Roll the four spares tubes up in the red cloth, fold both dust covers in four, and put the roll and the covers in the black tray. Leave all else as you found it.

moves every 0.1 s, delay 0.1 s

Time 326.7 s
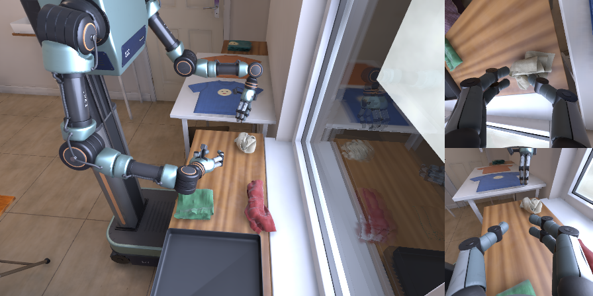C541 R491671432532534588594500466034t500474646i512525646m488525646e397628389 L526679504479592467549539578030t500524646i512477647m488477647e459620528

hold
hold
hold
hold
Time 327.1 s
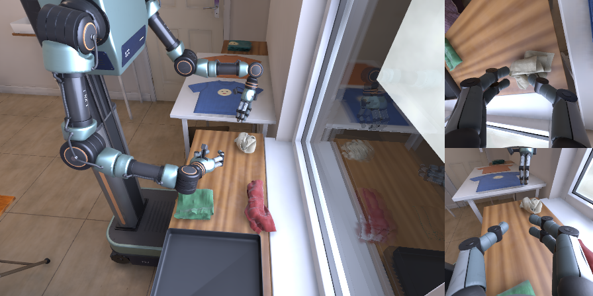C541 R492672432532534588594500466034t500474646i512525646m488525646e397628389 L527679504479592467549539578030t500524646i512477647m488477647e460619528

hold
L500506501
L501514501
L502522501
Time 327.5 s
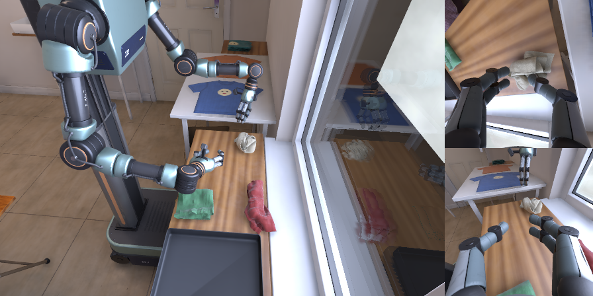C541 R491671432532534588594500466034t500474646i512525646m488525646e397628389 L527684504479592467549539578030t500524646i512477647m488477647e460619528

L502526501
L501524502500499499500
L500521502
L499517501
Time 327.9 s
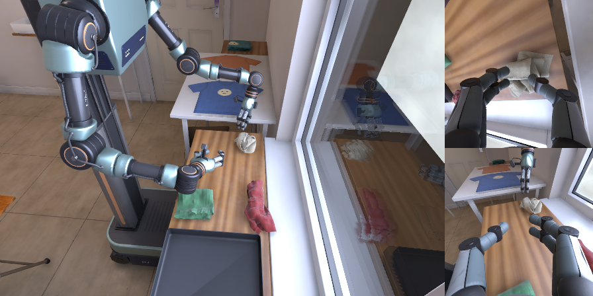C541 R492672432532534588594500466034t500474646i512525646m488525646e397628389 L528693505480592467548539578030t500524646i512477647m488477647e463617527

L499514500500500500500
L499511500
L499509500
L500506500
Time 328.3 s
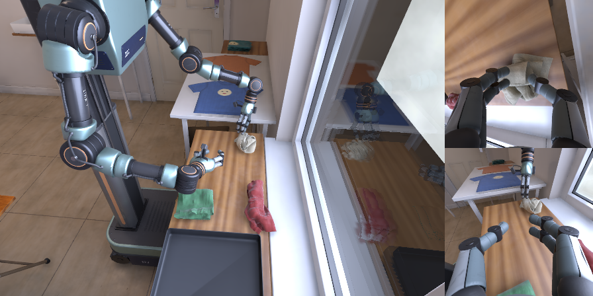C541 R492672432532534588594500466034t500474646i512525646m488525646e397628389 L528699505479592467548539578030t500524646i512477647m488477647e466615527

hold
L499500500
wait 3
L498499499t500508500i500492500m500492500
L498499498
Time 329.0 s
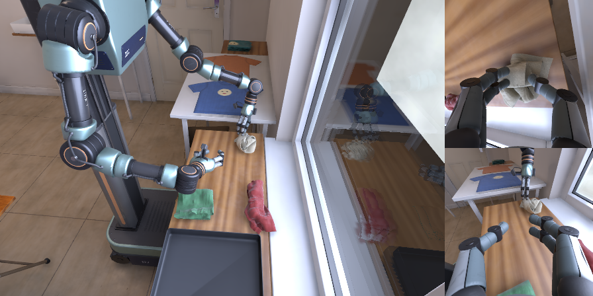C541 R492672432532534588594500466034t500474646i512525646m488525646e397628389 L528700504479592467548539578033t500526646i512476647m488476647e467615527

L497499497
hold
L498499498
L498499498
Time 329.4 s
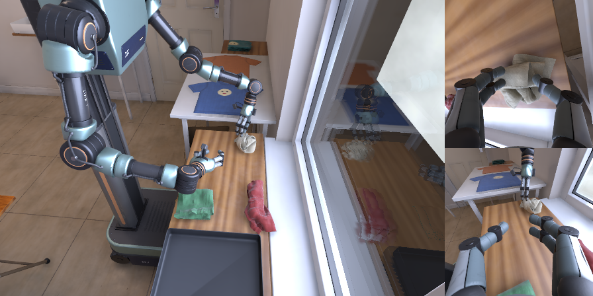C541 R491671432532534588594500466034t500474646i512525646m488525646e397628389 L527700503479592467548539578046t500532646i512469647m488469647e466615526

L497500498
L497500497
L497499496498500501500
L496498495496500502500
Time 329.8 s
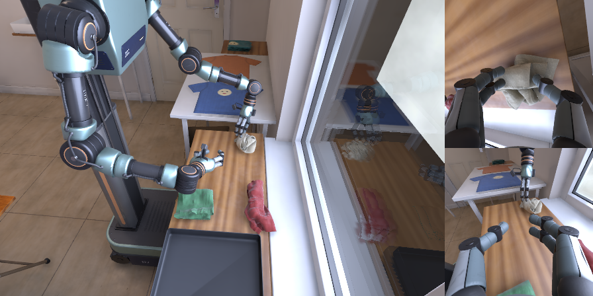C541 R491671432532534588594500466034t500474646i512525646m488525646e397628389 L526700502479592466548540578046t500532646i512469647m488469647e465616526

L496497495496500502500
L496497494496500502500
L495497494
L495496494
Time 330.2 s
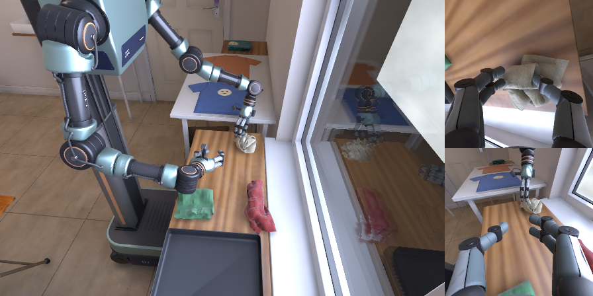C541 R492672432532534588594500466034t500474646i512525646m488525646e397628389 L525699499476589461547545576046t500532646i512469647m488469647e466615526

L495496495
L497496496
hold
hold
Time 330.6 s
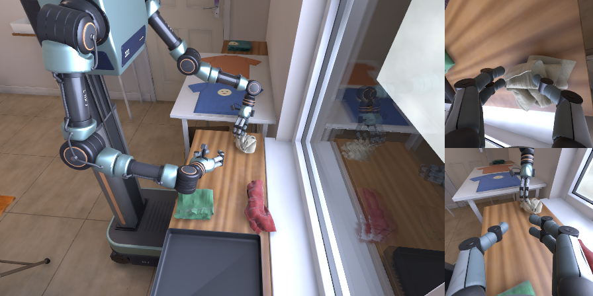C541 R491671432532534588594500466034t500474646i512525646m488525646e397628389 L524698497476589461547545576046t500532646i512469647m488469647e464617525

hold
hold
hold
hold
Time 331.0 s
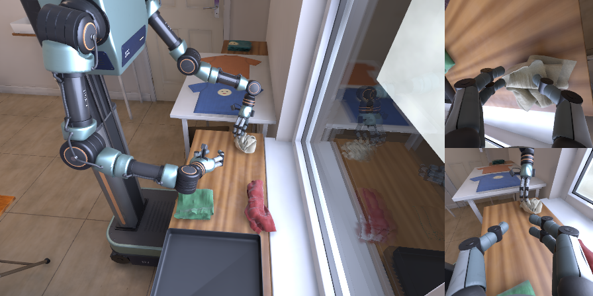C541 R492672432532534588594500466034t500474646i512525646m488525646e397628389 L524698497476589461547545576046t500532646i512469647m488469647e464617525

hold
hold
L499492501500497500500t500498500i500502500m500502500
L499485501500494500500t500489500i500510500m500511500
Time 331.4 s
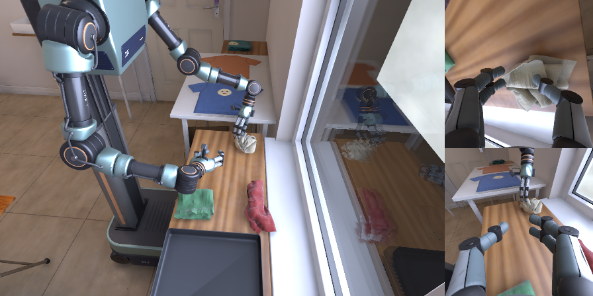C541 R492672432532534588594500466034t500474646i512525646m488525646e397628389 L524696497477589461545545577044t500531646i512470647m488470647e463618525

L499481501500491500500t500496499i500503499m500503499
L498481502500488500500t500487496i500510497m500510497
L498486502500486501500t500496500i500505500m500505500
L498492502501486502500i500503501m500503501
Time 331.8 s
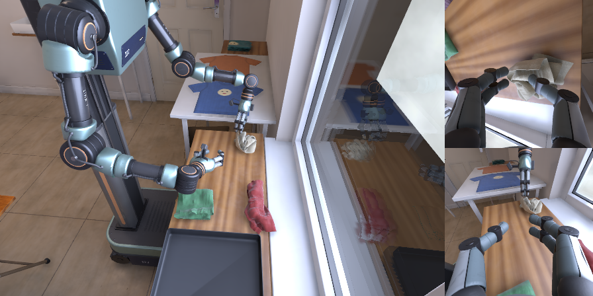C541 R491671432532534588594500466034t500474646i512525646m488525646e397628389 L524690498483589458532545583025t500520644i512478645m488479645e456622527

L498495502502485502500i500502501m500501501
L498496501502484503500t500492497i500506498m500506498
L497496501502484503500t500499500i500501500m500501500
L498496501502484503500
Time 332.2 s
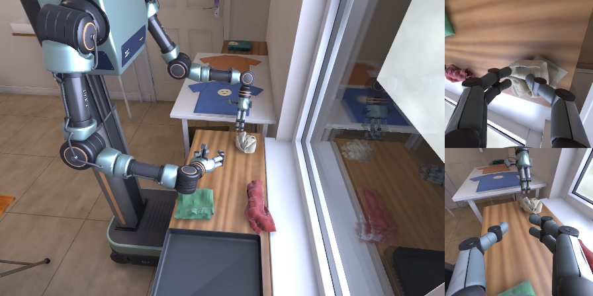C541 R492672432532534588594500466034t500474646i512525646m488525646e397628389 L524688498490590458510543590018t500517644i512482645m488482645e451624528

L497497501503483504500
L497496501504482504500t500502501
L497497501504482504500
L497497501503483504500
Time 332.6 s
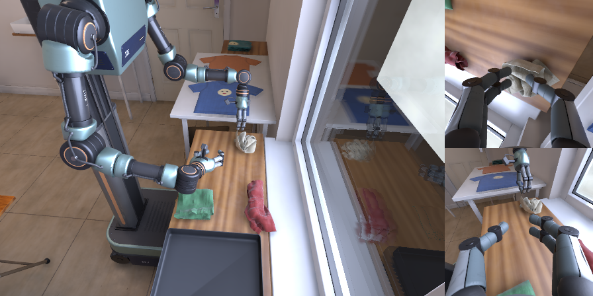C541 R491672432532534588594500466034t500474646i512525646m488525646e397628389 L523687499496592461480537590023t500521646i512480646m488480646e446626528

L496498501503483504500
L497498501504482504500
L497498501504482504500
L497498501503482504500
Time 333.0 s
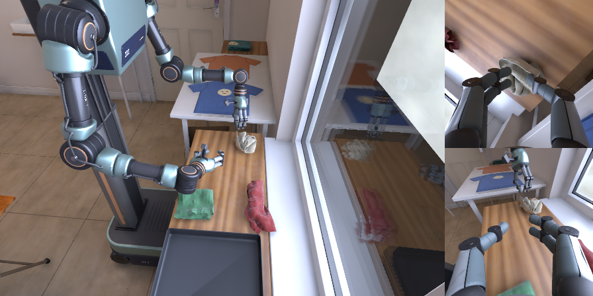C541 R492671432532534588594500466034t500474646i512525646m488525646e397628389 L522687500500594465457531585023t500521646i512480646m488480646e443627527

L497498501503483504500
L497499501504483504500
L497499501504483503500
L497499501503483503500
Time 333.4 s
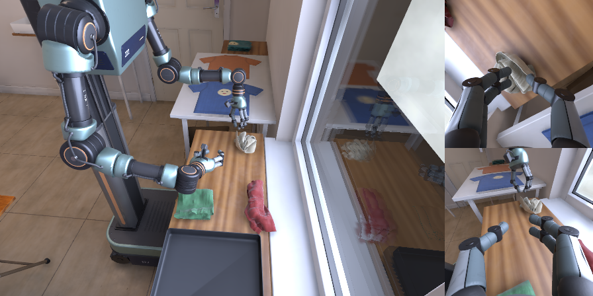C541 R492672432532534588594500466034t500474646i512525646m488525646e397628389 L521687500503596471432523570023t500521646i512480646m488480646e440628525

L497499501503483503500
L497500501503483503500
L497500501503482503500
L498500501503483503500
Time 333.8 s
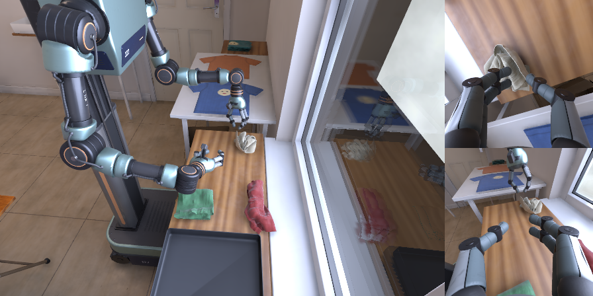C541 R492671432532534588594500466034t500474646i512525646m488525646e397628389 L520687501505597476417517553023t500521646i512480646m488480646e438628522

L498500501503483503500
L497500501503483503500
L497501502503483503500
L497501502503484503500
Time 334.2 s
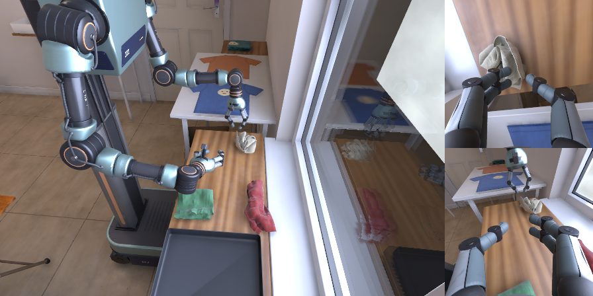C541 R492672432532534588594500466034t500474646i512525646m488525646e397628389 L519687501506598482405511531023t500521646i512480646m488480646e437628520

L497501501503483503500
L497501501503483502500
L497502501504483502500
L497502502504483503500
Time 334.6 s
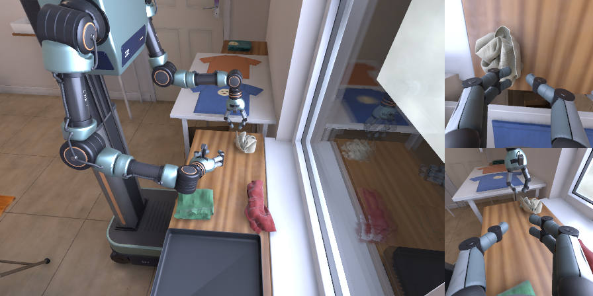C541 R492672432532534588594500466034t500474646i512525646m488525646e397628389 L518688502506599489400507505023t500521646i512480646m488480646e436628517

L498501501502487502500
L499501501501491501500
L499501501501495501500
hold
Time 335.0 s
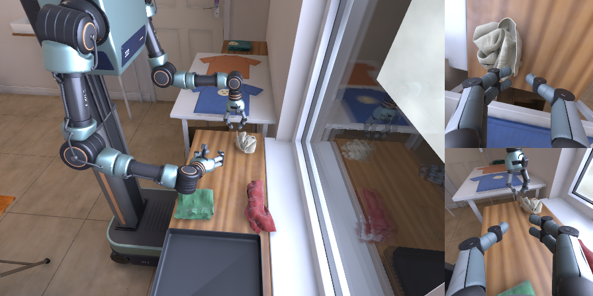C541 R492672432532534588594500466034t500474646i512525646m488525646e397628389 L518689502505600493401504490023t500521646i512480646m488480646e436628516

hold
L500502501500500500500
L501506501500499500500
L502510502500498500500
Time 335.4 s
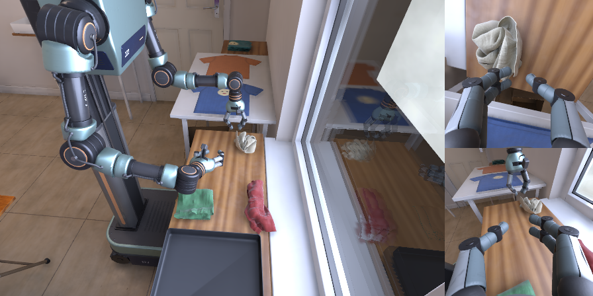C541 R491671432532534588594500466034t500474646i512525646m488525646e397628389 L519691502505600493401504490023t500521646i512480646m488480646e437628516

L502512502500497500500
L501512501
L500512500
L499512500
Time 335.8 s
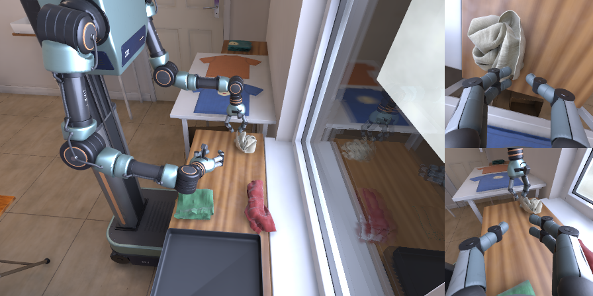C541 R492672432532534588594500466034t500474646i512525646m488525646e397628389 L519696503505600493401504487023t500521646i512480646m488480646e438628517

L498511500
L499508500
L499505500
L499502500
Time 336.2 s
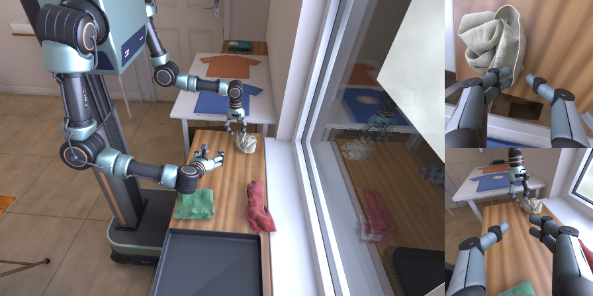C541 R491672432532534588594500466034t500474646i512525646m488525646e397628389 L519700503505600493401504487023t500521646i512480646m488480646e439628517

hold
L499499500
hold
Lt500495500i500504500m500504500
Lm500505500
Lt500494500i500505500
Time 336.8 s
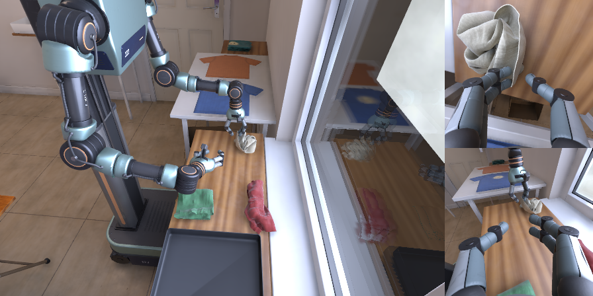C541 R491672432532534588594500466034t500474646i512525646m488525646e397628389 L519701502505600493401504487018t500517646i512482646m488483647e439628517

Lt500494500i500505500m500505500
Lt500494500i500504500m500505500
Lt500494500i500505500m500505500
Lt500494500i500505500m500505500
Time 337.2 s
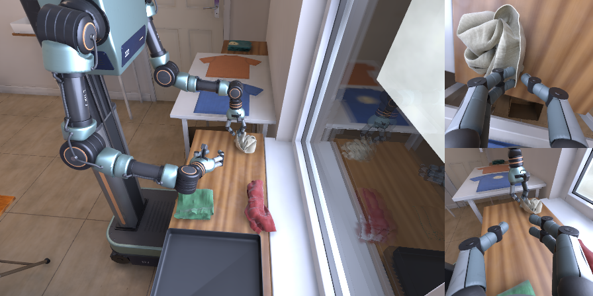C541 R492672432532534588594500466034t500474646i512525646m488525646e397628389 L519701502505600493401504487006t500511646i512487646m488488647e439628517

Lt500495500i500505500m500505500
Lt500494500i500505500m500505500
Lt500494500i500505500m500505500
Li500505500m500506500
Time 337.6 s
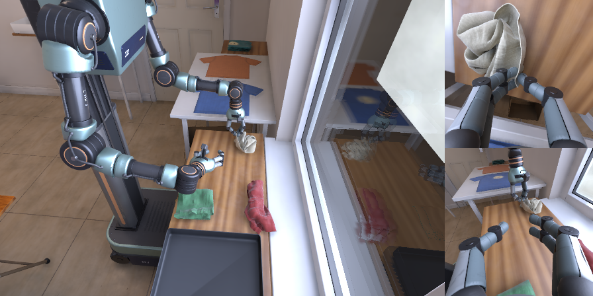C541 R492672432532534588594500466034t500474646i512525646m488525646e397628389 L519701502505600493401504487000t500505647i512492647m488492647e439628517

Li500506500m500507499
Lt500497498i500507499
Lt500491496i500506497m500507497
Lt500481490i500513493m500514493
Lt500472484i500520489m500521489
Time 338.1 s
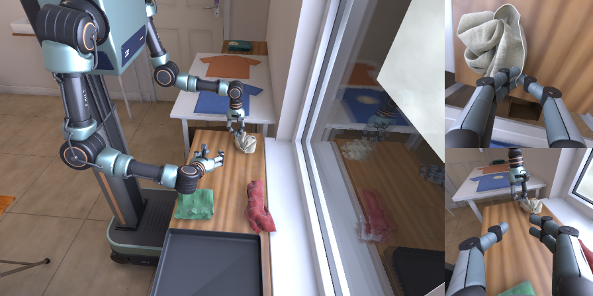C541 R492672432532534588594500466034t500474646i512525646m488525646e397628389 L519701502505600493401504487000t500506647i512494648m488494648e439628517

Lt500471481i500522488m500523487
L499498500
L499492500498500500500
L499485500496501500500
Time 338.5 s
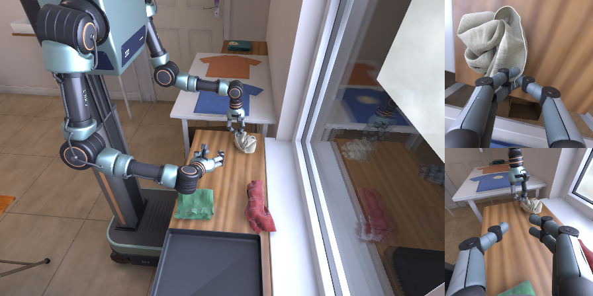C541 R492672432532534588594500466034t500474646i512525646m488525646e397628389 L519698502505599491401503487000t500503646i512494647m488497647e438628517

L499477501494502500500
L498471500493502500500
L499468499492502500500
L499468498492502501500
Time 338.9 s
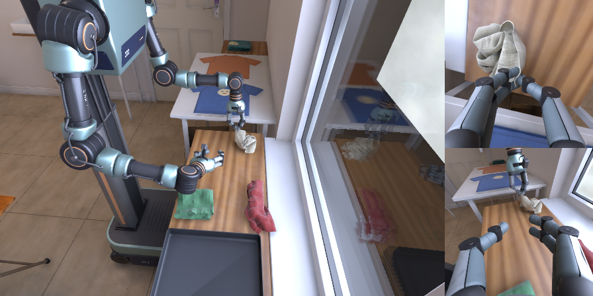C541 R491671432532534588594500466034t500474646i512525646m488525646e397628389 L519688502504598482401502489000t500503646i512494647m488497647e437628521

L498468497491502500500
L497469496491502500500
L495470496491502500500
L494469495490503500500
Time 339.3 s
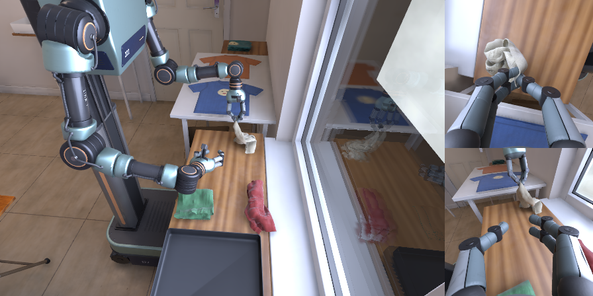C541 R492672432532534588594500466034t500474646i512525646m488525646e397628389 L518674500503595469400501492000t500502646i512494647m488497647e437629525

L492471493490504500500
L492470492490503499500
L491471492490503499500
L490471491490503499500t500474483
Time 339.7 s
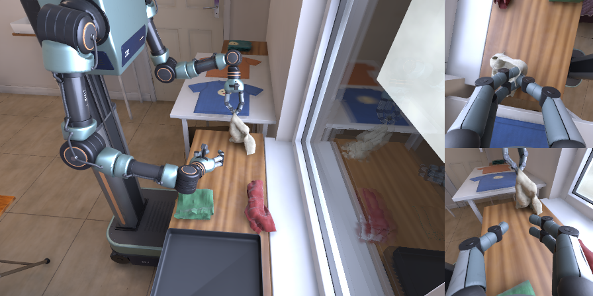C541 R492672432532534588594500466034t500474646i512525646m488525646e397628389 L514660496502589454400501498000t500502646i512494647m488497647e436629530

L490470491490503500500
L490470491490503500500
L490470492491503500500
L490471492491502500500
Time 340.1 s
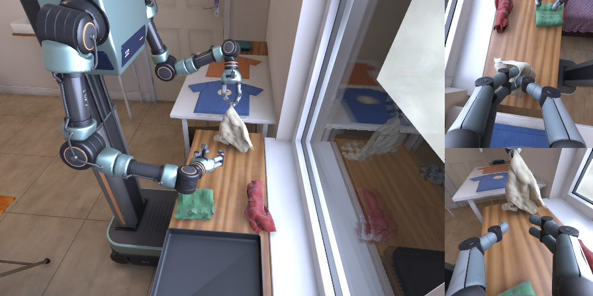C541 R492672432532534588594500466034t500474646i512525646m488525646e397628389 L510649492500583444400501501000t500502646i512494647m488498647e436628535

L491471491491502500500
L490471492492503500500
L490470492493503500500
L490471492493502500500
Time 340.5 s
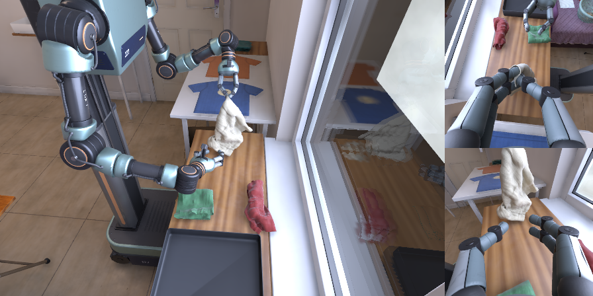C541 R492671432532534588594500466034t500474646i512525646m488525646e397628389 L506636488498576435400501504000t500502646i512494647m488498647e437628538

L490471491493502501500
L489472492493502501500
L489471492493502501500
L489472492493501501500
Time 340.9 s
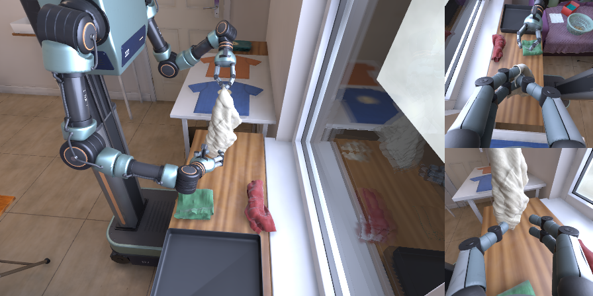C541 R492671432532534588594500466034t500474646i512525646m488525646e397628389 L502624485495569427400501507000t500502646i512494647m488498647e439627540

L491477493495501501500
L493484495497501500500
L496491497498501500500
hold
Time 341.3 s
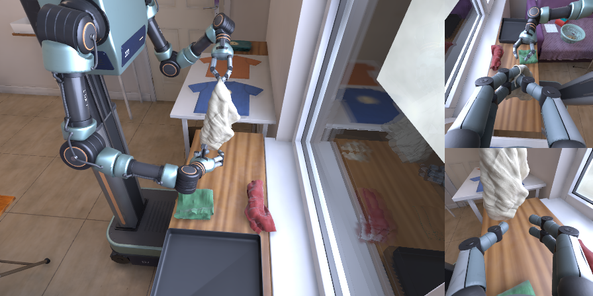C541 R491672432532534588594500466034t500474646i512525646m488525646e397628389 L499616482494565424400500508000t500502646i512494647m488498647e441626540

hold
hold
hold
hold
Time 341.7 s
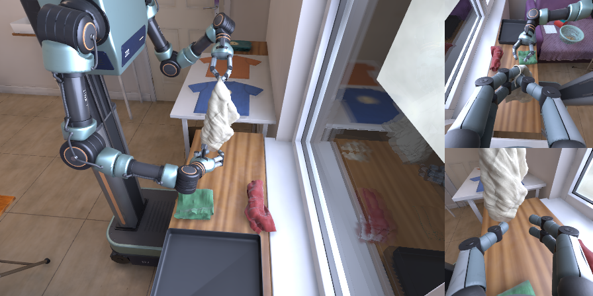C541 R492671432532534588594500466034t500474646i512525646m488525646e397628389 L499616482494564424400500509000t500502646i512494647m488498647e441626540

hold
hold
hold
hold
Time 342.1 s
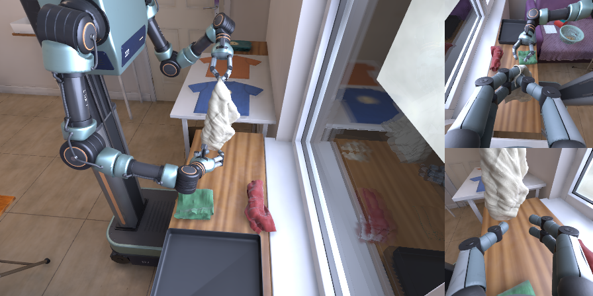C541 R492671432532534588594500466034t500474646i512525646m488525646e397628389 L499616482494564424400500508000t500502646i512494647m488498647e441626540

hold
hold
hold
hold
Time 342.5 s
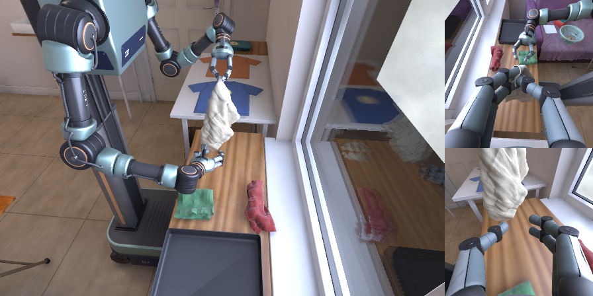C541 R492671432532534588594500466034t500474646i512525646m488525646e397628389 L499616482494564424400500508000t500502646i512494647m488498647e441626540

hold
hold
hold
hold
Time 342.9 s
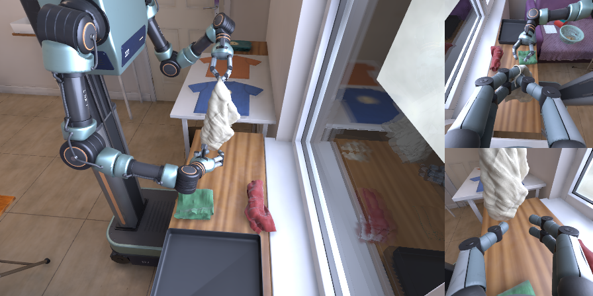C541 R492671432532534588594500466034t500474646i512525646m488525646e397628389 L499616482494564424400500508000t500502646i512494647m488498647e441626540

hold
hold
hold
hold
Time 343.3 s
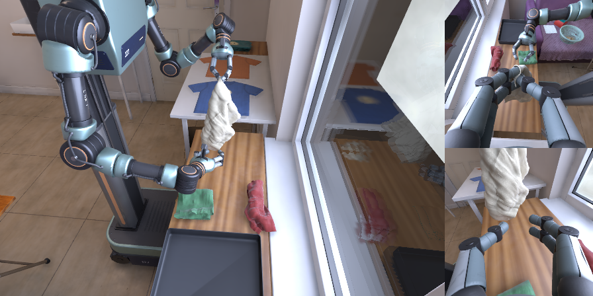C541 R492671432532534588594500466034t500474646i512525646m488525646e397628389 L499616482494564424400500508000t500502646i512494647m488498647e441626540

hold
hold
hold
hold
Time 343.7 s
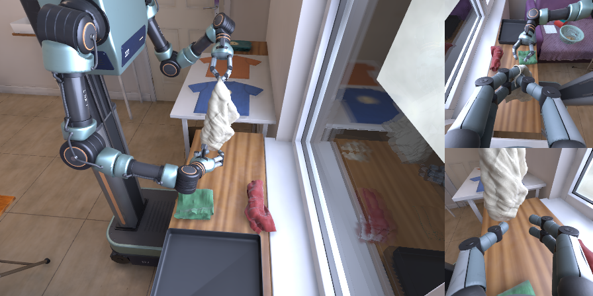C541 R492671432532534588594500466034t500474646i512525646m488525646e397628389 L499616482494564424400500508000t500502646i512494647m488498647e441626540

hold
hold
L499499500499502497500
L499499500499505494500
L499499501500507491500
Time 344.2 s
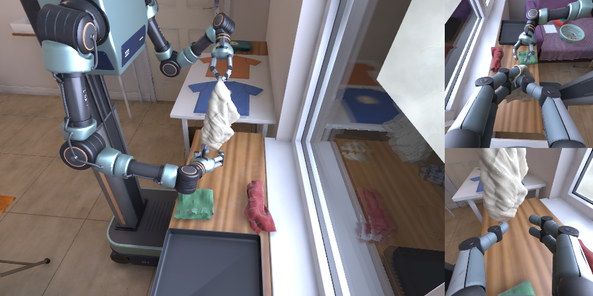C541 R492671432532534588594500466034t500474646i512525646m488525646e397628389 L499616482494564424401506513000t500502646i512495647m488498647e441626541

L499499501500509489500
L499499501499511488500
L499499501499511488500
L499499501500510488500
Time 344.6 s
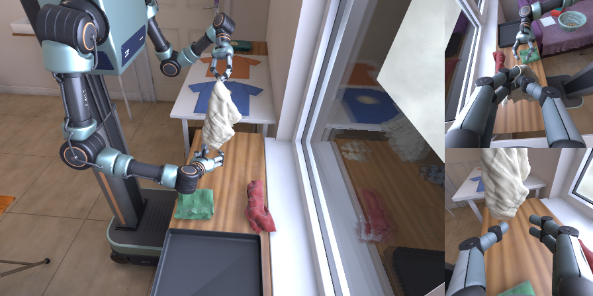C541 R492672432532534588594500466034t500474646i512525646m488525646e397628389 L499616483493564424406521526000t500502646i512495647m488498647e441626541

L499499500500511487500
L499499500499511488500
L499499500499511488500
L500499501499510487500
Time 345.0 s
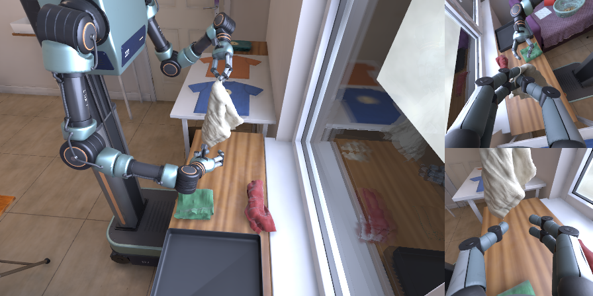C541 R492671432532534588594500466034t500474646i512525646m488525646e397628389 L499616483493565424417538540000t500502645i512495647m488498647e441626541

L499499501500510487500
L499499501500510488500
L499499500499511488500
L499499500499511488500
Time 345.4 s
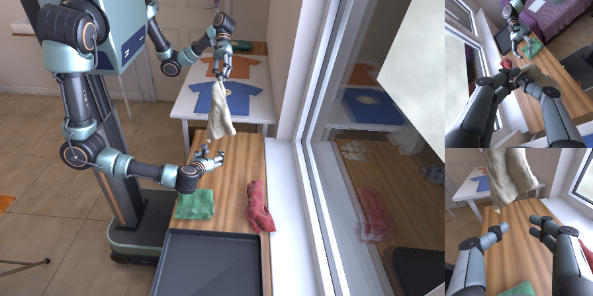C541 R491671432532534588594500466034t500474646i512525646m488525646e397628389 L499616483493565424433553552000t500502645i512495647m488498647e441626541

L499499501500510488500
L499499501500510488500
L499499501500511488500
L499499501499511488500
